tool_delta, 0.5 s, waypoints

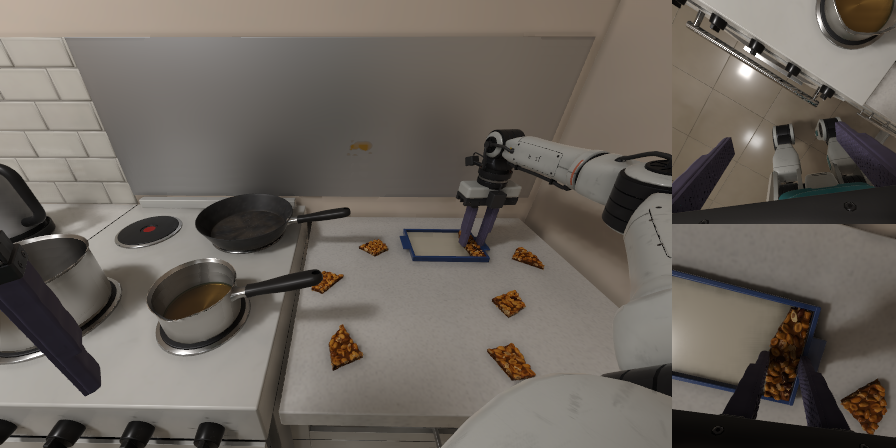R 367 417 589, -1 100 0, 100 1 7, 37. L -257 217 76, 0 100 0, 78 0 63, 128. Base. Head -39 32. Camera 445, 0 53 85, 100 0 0

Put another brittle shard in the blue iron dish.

R500500491500500500511 L500500500 B500500500
